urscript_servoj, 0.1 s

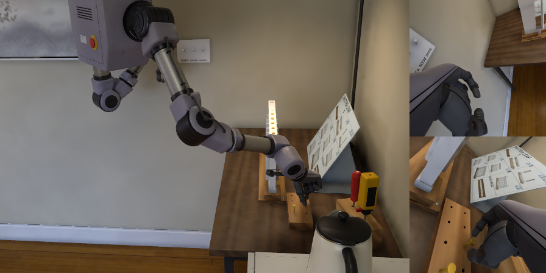R joints -10 41 77 68 -32 -51, 404 -537 59, 15 -14 -98, 92 39 8, 12, tips 15 27 125, 22 65 125, 5 43 74, -11 40 66, -27 38 59. L joints -3 2 139 0 -106 -1, 370 286 306, -12 5 -99, -99 0 12, 9, tips 15 -29 108, 22 -63 109, 5 -43 74, -11 -40 66, -27 -37 60. Torso joints 673. Base. Camera -661 -1457 853, 54 76 -37, 81 -59 -3
servoj([-0.1743, 0.7076, 1.3518, 1.1808, -0.5524, -0.8964]) # right
rq_move(224) # right
set_thumb([0.015, 0.027, 0.125]) # right
set_index([0.022, 0.065, 0.125]) # right
set_middle([0.005, 0.043, 0.074]) # right
set_ring([-0.011, 0.040, 0.066]) # right
set_little([-0.027, 0.038, 0.059]) # right
servoj([-0.0478, 0.0410, 2.4186, -0.0058, -1.8493, -0.0097]) # left
rq_move(231) # left
set_thumb([0.015, -0.029, 0.108]) # left
set_index([0.022, -0.063, 0.109]) # left
set_middle([0.005, -0.043, 0.074]) # left
set_ring([-0.011, -0.040, 0.066]) # left
set_little([-0.027, -0.037, 0.060]) # left
set_torso([0.673])
set_base([0.000, 0.000, 0.0000])

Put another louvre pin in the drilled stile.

servoj([-0.1470, 0.6813, 1.3046, 1.1938, -0.5530, -0.9487]) # right
set_thumb([0.015, 0.027, 0.124]) # right
set_middle([0.005, 0.043, 0.073]) # right
set_ring([-0.012, 0.040, 0.065]) # right
servoj([-0.0475, 0.0419, 2.4184, -0.0045, -1.8495, -0.0087]) # left
set_middle([0.005, -0.043, 0.073]) # left
set_ring([-0.011, -0.040, 0.065]) # left
set_little([-0.027, -0.037, 0.059]) # left
